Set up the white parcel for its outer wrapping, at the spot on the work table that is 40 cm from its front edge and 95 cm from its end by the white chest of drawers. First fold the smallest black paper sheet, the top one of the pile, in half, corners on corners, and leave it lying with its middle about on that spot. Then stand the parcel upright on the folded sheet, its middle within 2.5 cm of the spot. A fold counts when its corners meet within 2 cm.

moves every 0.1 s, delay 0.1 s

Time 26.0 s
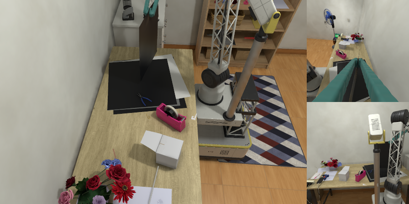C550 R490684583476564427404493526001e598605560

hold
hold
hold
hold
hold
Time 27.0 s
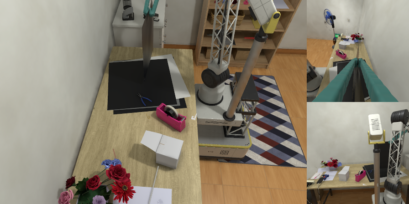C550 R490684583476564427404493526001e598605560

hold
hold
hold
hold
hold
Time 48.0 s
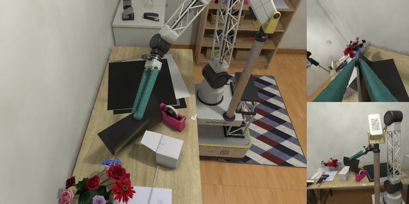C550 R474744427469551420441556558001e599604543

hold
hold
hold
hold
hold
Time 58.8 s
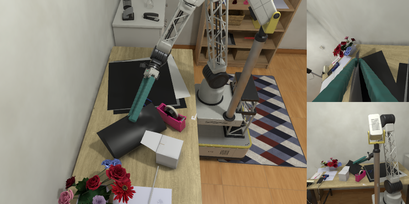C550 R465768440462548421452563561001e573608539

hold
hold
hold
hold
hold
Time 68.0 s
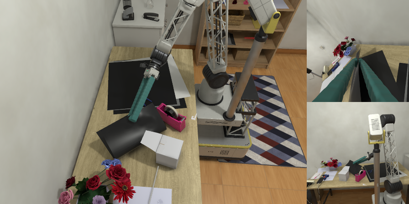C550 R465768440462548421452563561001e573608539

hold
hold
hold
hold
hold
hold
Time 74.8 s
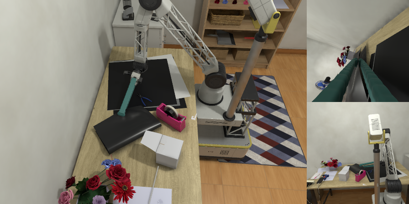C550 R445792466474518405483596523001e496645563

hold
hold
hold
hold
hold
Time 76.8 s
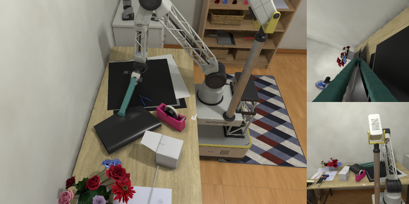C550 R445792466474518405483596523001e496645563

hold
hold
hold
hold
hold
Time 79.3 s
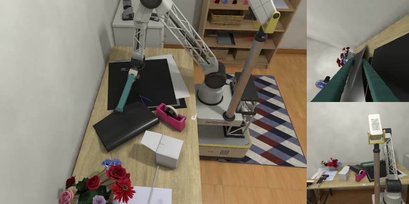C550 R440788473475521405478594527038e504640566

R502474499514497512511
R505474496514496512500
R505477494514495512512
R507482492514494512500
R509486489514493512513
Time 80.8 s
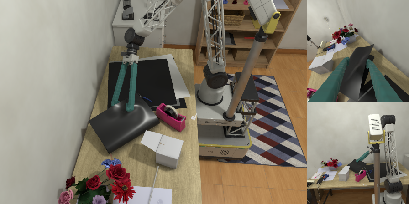C550 R450766459482569430419530551101e568609543

R513498484512487508500
R513498484512487508513
R513500484512488507500
R513500484512487507512
R512503486511486506500
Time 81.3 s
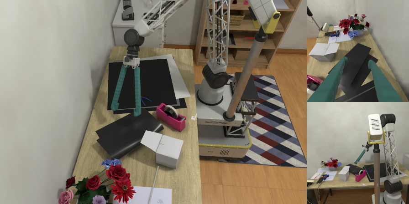C550 R457765451486581444407508535122e577607538

R511506486511486505510
R511508486511485504500
R511507486511485503510
R511507487511485503500
R512507487511485503509
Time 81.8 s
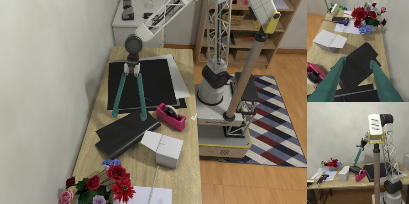C550 R462768443490591460401494509141e576608532

R510508487510485503500
R509509488510485503508
R507511490510484502500
R505514491510484500507
R502515493510484499500
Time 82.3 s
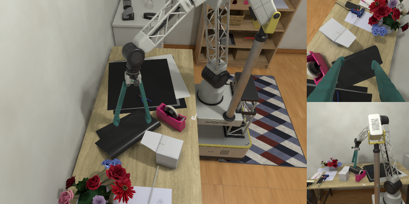C550 R467773436495598479403489476158e569611520

R502515493510484499506
R502514493510484499500
R502514493509484499503
R502512495507487500500
R502509497505491500500
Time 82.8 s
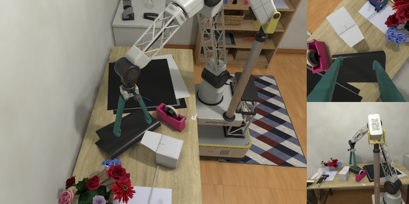C550 R467780432500600495413497450170e560615509

R502504498503495500500
hold
hold
hold
hold
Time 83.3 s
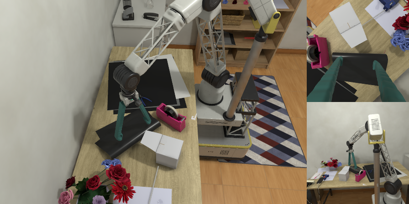C550 R467782431500600500418500443170e557617504

R510512487500495500500
R519524476500491500500
R516528479500493500500
R508523492
R501517501499502500500
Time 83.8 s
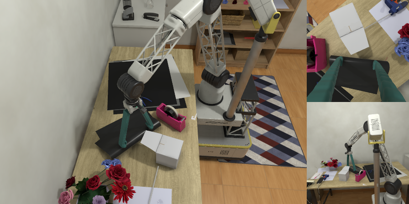C550 R473791424500600501423501436170e556619498

R499512506499505500500
R497508510499507500500
R496506511499508500500
R496505511500508500500
R497505510500507501500
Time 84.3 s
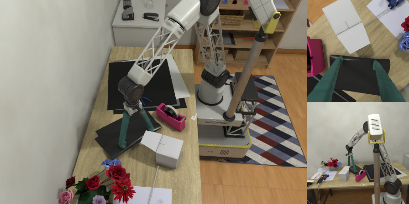C550 R471796428501600499417500444170e554620499

R498505508500506501500
R498503506500505500500
R499502504
hold
hold
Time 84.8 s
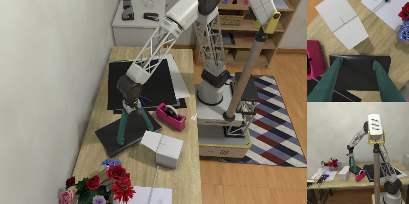C550 R470798431501600499413500452170e553620500

hold
hold
R501504499501501501500
R502508498501502501500
R502511498500502501500
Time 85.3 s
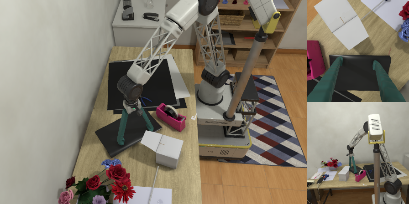C550 R470799431500600500412500453170e553620499

R501510499500502500500
R501509500500501500500
R501508500
hold
hold
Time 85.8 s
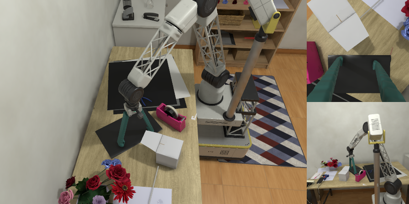C550 R470803430499600500411500454170e551621498

R501498500
R501491501
R500482502
R498477504500499500500
R489478513500496500500
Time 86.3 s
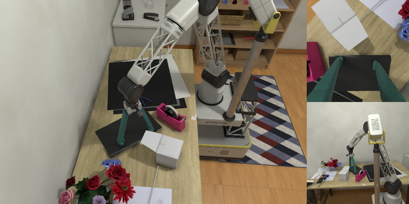C550 R470796431500600500411500454170e554619500

R479483524500494500500
R475494530500493500500
R477505529501494500500
R483509523501495501500
R488507516501496501500
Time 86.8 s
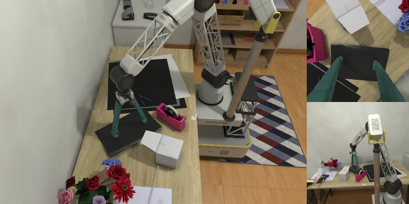C550 R459794444500600500416500445170e551619506

R495503509
R498502503
hold
hold
hold
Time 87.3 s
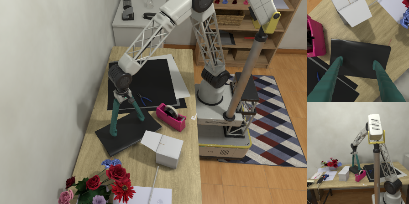C550 R457795447500600500418500443170e549619507

R503497490
R505494478
R508493464
R509494455
R510500451
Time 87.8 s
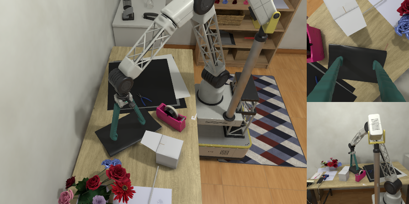C550 R459792435499600501418500443170e549620503

R510507456
R507515471
R505520488
R502518497
R502515499
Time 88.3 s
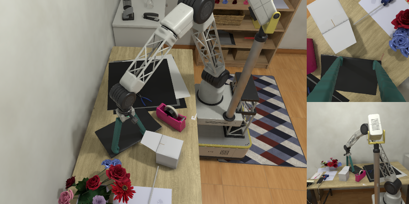C550 R462799419499600501418500443170e546625491

R501513500
R501510501
R501505501
hold
R500497500
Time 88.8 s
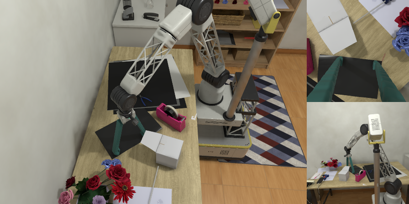C550 R462803419500600500418500443170e545626490

R500490502
R498481510
R496477522
R494483537
R492493548
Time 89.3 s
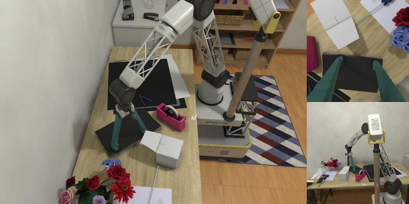C550 R461795426499600500418500443170e547623495

R491505551
R492512545
R496517529
R498518512
R500516503
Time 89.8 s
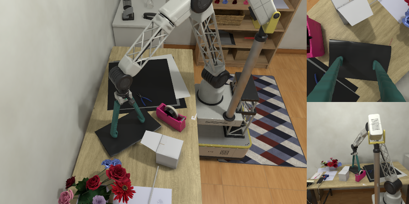C550 R457800447500600499418499443170e548620506

R501511500
R502505500
hold
hold
hold
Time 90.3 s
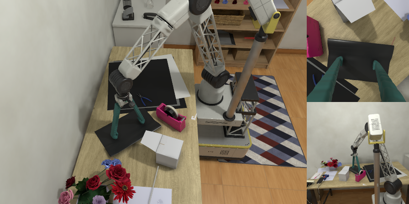C550 R457803447500600500418500443170e546621504

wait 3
R503502496
R505502490
R508502483
R509502479
R511502476
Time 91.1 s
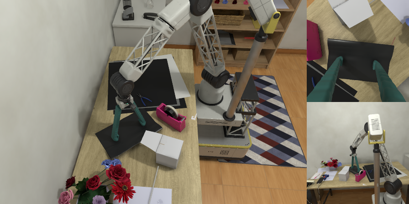C550 R459803441499600501418500443170e546622501

R511502475
R511502475
R510502476
R509503480
R507503484
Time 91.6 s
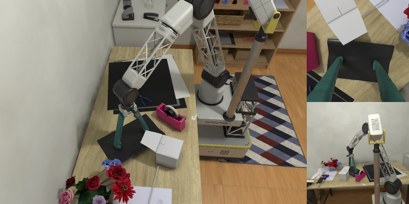C550 R464803429499600501418500443170e547623496

R504503491
hold
hold
R501490500
R501478500499499499500
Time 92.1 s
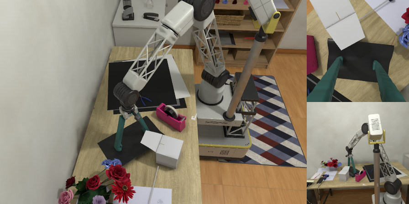C550 R465803426500600500418500443170e547623494

R502461500499498499500
R501452500499497498500
R501445500499497498500
R501446501499497498500
R502446500499496498500
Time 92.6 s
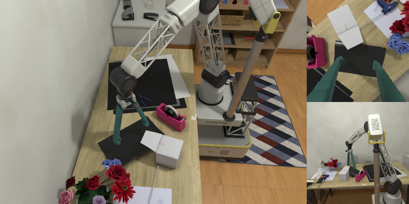C550 R465777426502600498421500439170e556618503

R505447498499495497500
R518457490498492495500
R533469483496488494500
R544483477495485493500
R548493475494484491497
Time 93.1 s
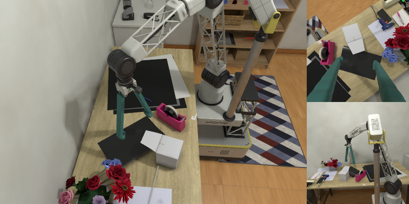C550 R474757421508599494431502428170e561615507

R550497474494484490500
R550497474493484490496
R551497474493483490500
R549498474494484490500
R540498479495487492500
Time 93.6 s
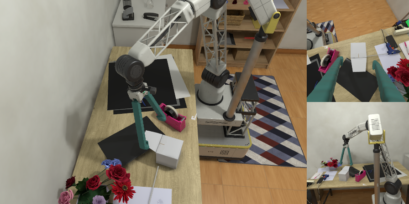C550 R502754406526596490458502409166e565615503

R529499485496491493500
R517500493497495495500
hold
hold
hold
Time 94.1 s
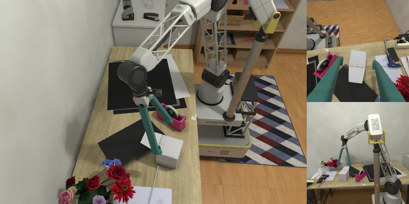C550 R510754402532594489467500406166e564616501

hold
R503509499500500500497
R506518498500500500496
R510530497
R512536497
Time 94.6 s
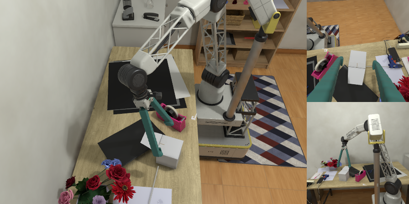C550 R512759401533594489467501406166e563616500

R513538497
R512535497499500501489
R511532497
R510528497499500501491
R508522498
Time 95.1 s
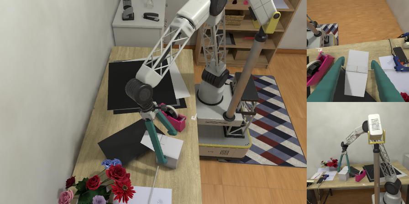C550 R517778399533594489467500406150e561618496

R506515499
R504508500
R502502500500500500500
hold
R500500500500500500476
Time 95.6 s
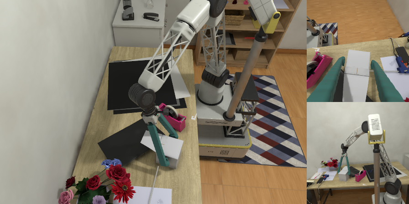C550 R519783398533594488467500406148e561619493

hold
hold
hold
hold
hold
hold
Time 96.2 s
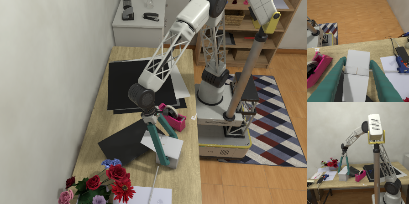C550 R519783398533594488467500406129e561619494

hold
hold
hold
R501493500
R501484501
R498472502500499500500
